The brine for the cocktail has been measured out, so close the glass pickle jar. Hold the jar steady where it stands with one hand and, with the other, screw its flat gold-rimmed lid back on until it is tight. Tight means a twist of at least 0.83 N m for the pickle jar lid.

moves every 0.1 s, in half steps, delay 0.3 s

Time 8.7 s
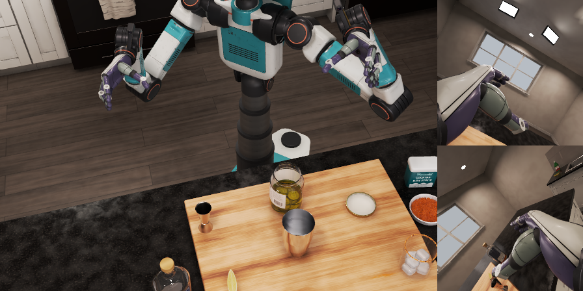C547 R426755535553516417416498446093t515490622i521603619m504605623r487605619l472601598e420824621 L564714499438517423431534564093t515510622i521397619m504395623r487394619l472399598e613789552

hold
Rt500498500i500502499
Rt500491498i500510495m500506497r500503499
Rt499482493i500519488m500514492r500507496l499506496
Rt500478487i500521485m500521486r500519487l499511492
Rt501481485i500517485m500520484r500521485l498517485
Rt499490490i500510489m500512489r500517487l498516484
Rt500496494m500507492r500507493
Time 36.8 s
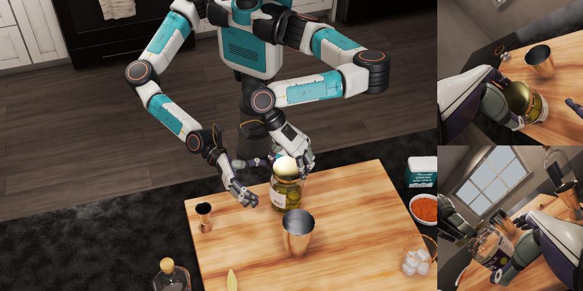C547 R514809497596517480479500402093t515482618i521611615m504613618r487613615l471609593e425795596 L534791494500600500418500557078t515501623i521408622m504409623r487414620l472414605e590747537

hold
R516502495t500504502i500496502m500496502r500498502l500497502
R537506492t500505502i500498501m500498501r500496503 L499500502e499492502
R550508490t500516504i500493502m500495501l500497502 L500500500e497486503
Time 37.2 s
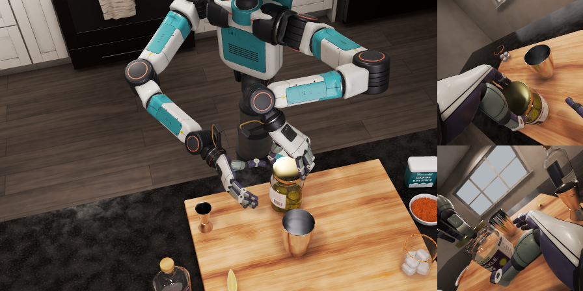C547 R514810497596517480479500402093t515482618i521611615m504613618r487613615l471609593e425795596 L534791493500600500418500557078t514501623i521408622m504409623r487414620l472414605e590747537

R555508489t500501500i500499501m500498501r500498501 Le497486503
R550508490t500503501i500498501m500498501 L498498499
R543508492t500511502i500494502m500496501 L499498497e497486503
R532504494t500496499i500501500m501500500 Le497486503
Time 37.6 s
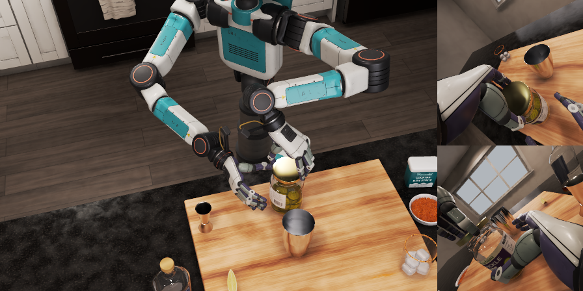C547 R524811494596517480480500402093t515492621i521606617m504609620r487610617l472606595e433799592 L533792493500600500418500557078t514501623i521408622m504409623r487414620l472414605e589745537

R522502497m500501500
R510502497t500490498
R504500499t500496499m500501500 L500500500
hold
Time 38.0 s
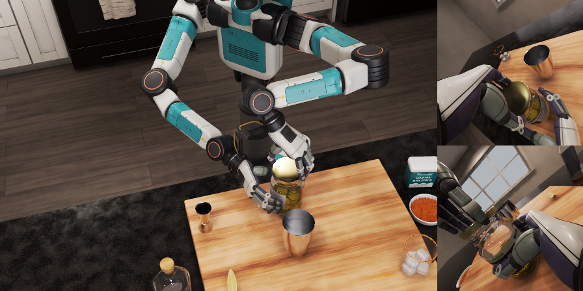C547 R531813493596517480479500402093t515490621i521606617m504608621r487610617l472606596e440801590 L533791493500600500418500557078t514501623i521408622m504409623r487414620l472414605e589743538

hold
hold
hold
L498500499
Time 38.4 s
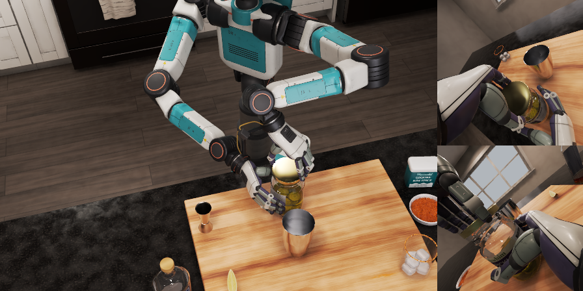C547 R532813493596517480479500402093t515486620i521608617m504609621r487610617l472605596e441802590 L533791493500600500418500557078t514501623i521408622m504409623r487414620l472414605e589743538

hold
L500498500
Lt501476499i499513502
hold
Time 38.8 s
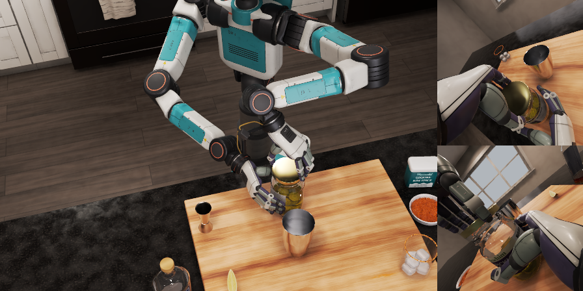C547 R532813493596517480479500402093t515486620i521608617m504609621r487610617l472605596e441802590 L533792492500600500418500557078t514501622i521408622m504409623r487414620l472414605e589743537

hold
Rt500503502i500496502m500497502r500496502l500497502
Rt500505502i500494502m500496502r500494502l500496503
Ri500494503m500495502l500496503
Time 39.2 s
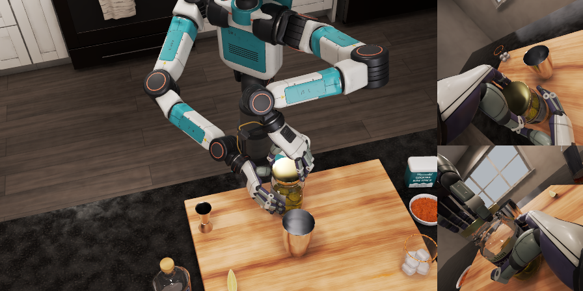C547 R532813493596517480479500402093t515486620i521608617m504609621r487610617l472605596e441802590 L533791492500600500418500557078t514501623i521408622m504409623r487414620l472414605e589743538

Rt500504501m500495501r500496501l500497502
Rr500496500l500497502
Rt500502500i500498501m500495500r500494500
Rt500502500i500496501m500495500l500497502
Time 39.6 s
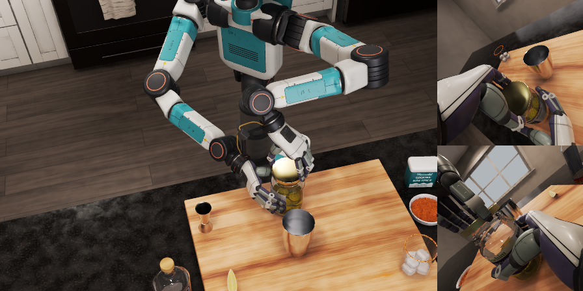C547 R532813493596517480479500402093t515491622i521602620m504604623r487604619l471601599e441802590 L533791492500600500418500557078t514501623i521408622m504409623r487414620l472414605e589743538

Rt500504500i500496501m500495500r500495500l500497502
Rt500501500i500501500m500495500r500495500l501496502
Ri500505498m500495500r500495500l501496502
Rt500509501i500501499m500498500r500499500l500499500
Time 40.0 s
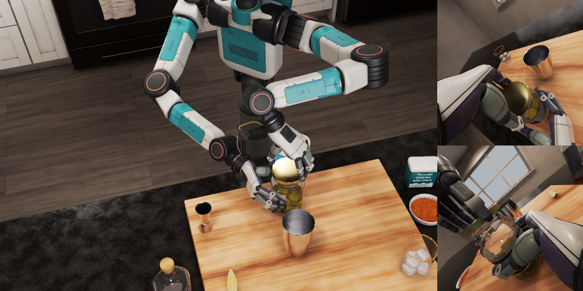C547 R532813493596517480479500402092t515492622i521600620m504599623r487598619l471598600e441802590 L533791492500600500418500557078t514501623i521408622m504409623r487414620l472414605e589743538

Rt501526501i500491502m500494500r500499501
Rt502541499i500482504m500489501l500501500
Rt502544496i500482503m500487500r500494501
L500500500
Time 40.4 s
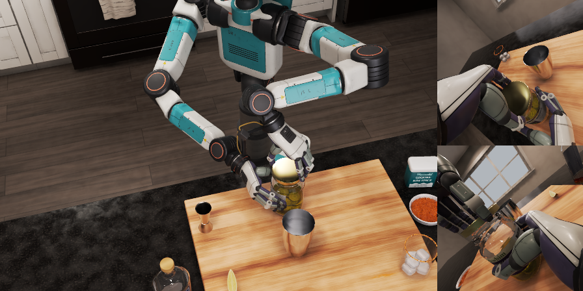C547 R532813492596517480479500402091t515493622i521602619m504597623r487596619l472595602e441802590 L533792492500600500418500557078t514501623i521408622m504409623r487414620l472414605e589743537

Rt502543496r500494501 Lt502476499
R498500499
R500498500
hold
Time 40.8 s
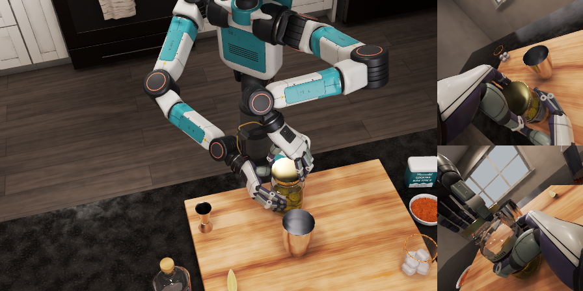C547 R532813493596517480479500402087t515496622i521599620m504598623r487597619l472595602e440802590 L533792492500600500418500557078t514501623i521408622m504409623r487414620l472414605e588743537

L501500503496500499500
L505502504489500501500
L507506504487500500500
R500500500 L503508503
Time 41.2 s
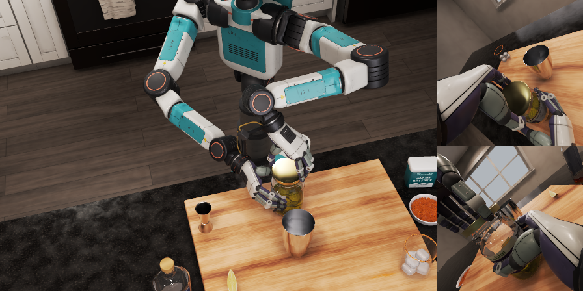C547 R532813493596517480479500402087t515496623i521599620m504598623r487598619l472595602e440802590 L533792492500600499418500557078t515501623i521408622m504409623r487414620l472414605e589743537

L499508502
L500508500e499494502
L502508501e501496503
L499506502
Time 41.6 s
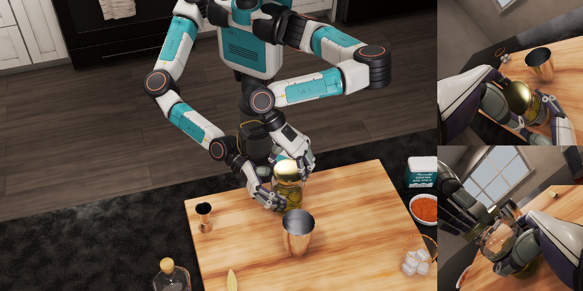C547 R532813493596517480479500402087t516496623i521599620m504598623r487598619l472595602e440802590 L534793493500600493418504557078t515501623i521408622m504409623r487414620l472414605e590745538

L500508500
L500506500t500476499m502510500
L500504500
L500504500
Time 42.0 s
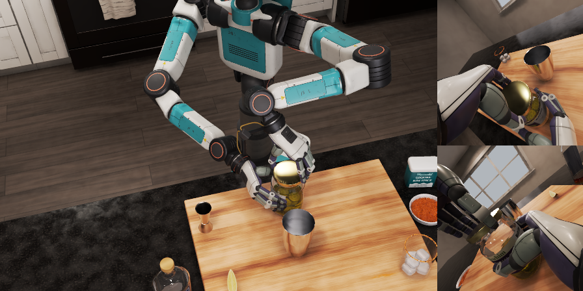C547 R532813493596517480479500402087t516496623i521599620m504598623r487598619l472595602e440802590 L534795493500600493418504557078t516501623i521408622m504409623r487415620l472414605e590744538

hold
L500500500
hold
hold
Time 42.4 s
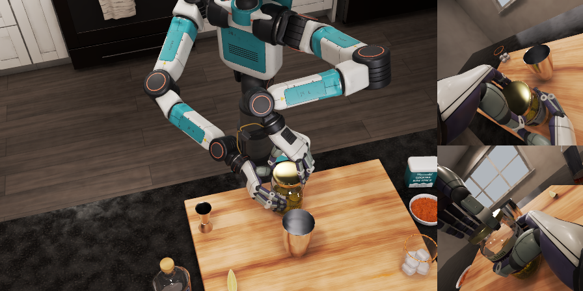C547 R532813493596517480479500402087t516496623i521599620m504598623r487598619l472595602e440802590 L534795493500600493418504557078t516501623i521408622m504409623r487415620l472414605e590744538

hold
hold
Lt498476499
hold
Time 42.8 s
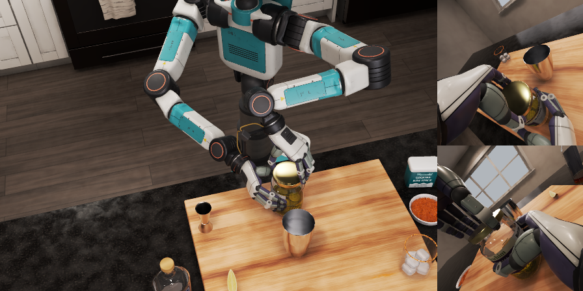C547 R532813493596517480479500402087t516496623i521599620m504598623r487598619l472595602e440802590 L534795493500600493418504557078t516501623i521408622m504409623r487415620l472414605e590744538

hold
hold
hold
hold
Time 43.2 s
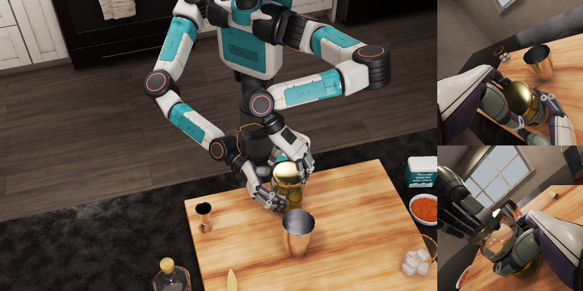C547 R532813493596517480479500402087t516496623i521599620m504598623r487598619l472595602e440802590 L534795493500600493418504557078t515501623i521408622m504409623r487415620l472414605e590744538

hold
hold
hold
hold
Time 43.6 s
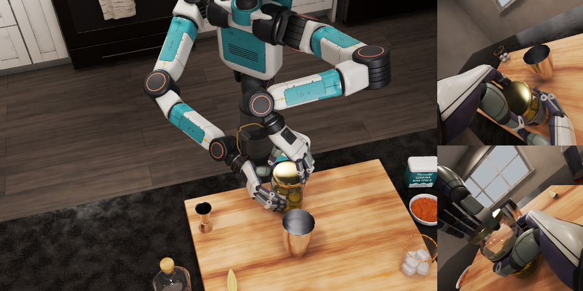C547 R532813493596517480479500402087t516496623i521599620m504598623r487598619l472595602e440802590 L534795493500600493418504557078t515501623i521408622m504409623r487415620l472414605e590744538

hold
hold
hold
hold
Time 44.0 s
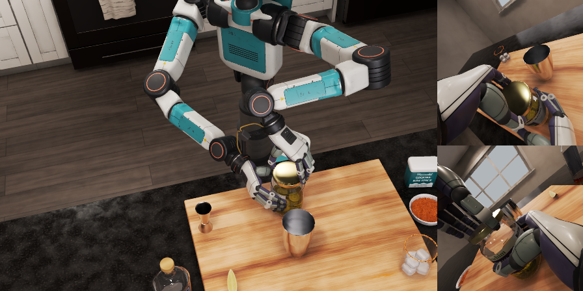C547 R532813493596517479479500402087t516496623i521599620m504598623r487598619l472595602e440802590 L534795493500600493418504557078t515501623i521408622m504409623r487415620l472414605e590744538

Lt500475499m501511500
L501500503500512500500t501462495i499521501m501515499
L502504501500526500500t501459494i498522501m500516499
R502500501 L502504501500534500500
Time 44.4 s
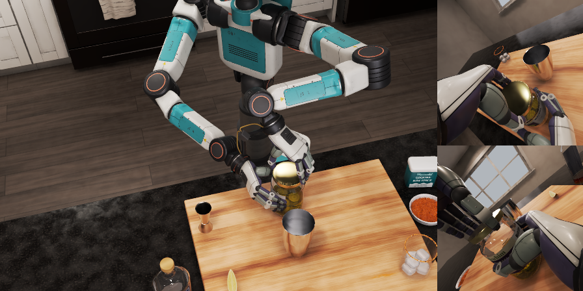C547 R532813493596517479479500402087t516497623i521599620m504598623r487598619l472595602e441802590 L534795492500600493418504557078t515501623i522408622m504409623r487415620l472414605e590744538

R500500500 L500504500500536500500i498523501
L501504498500538500500
L503504499500538500500i499524501m502517498r500506500
R502500501 L504504501500536500500
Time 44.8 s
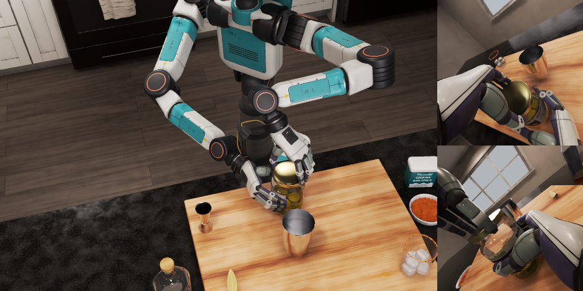C547 R532813493596517479479500402087t516497623i521599620m504598623r487598619l472595602e441802590 L534795493499600493432504574077t516500623i521407622m503408623r487414620l472414605e596747540

L502504501500536500500
L500504500500536500500t499460494r501502500
R500500500 L500504500500536500500
L500504500500538500500
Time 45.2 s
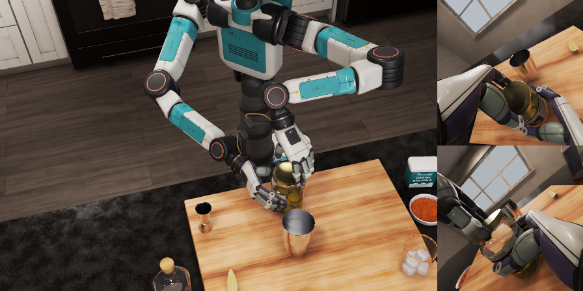C547 R532813493596517479479500402087t516497623i521599620m504598623r487598619l472595602e441803590 L534796492497600494455504589077t516500623i521407622m504409623r487416620l472414605e603751544

L500504500500538500500
L500504500500536500500t499460494r500504500
L500504500500536500500
L500504500500538500500
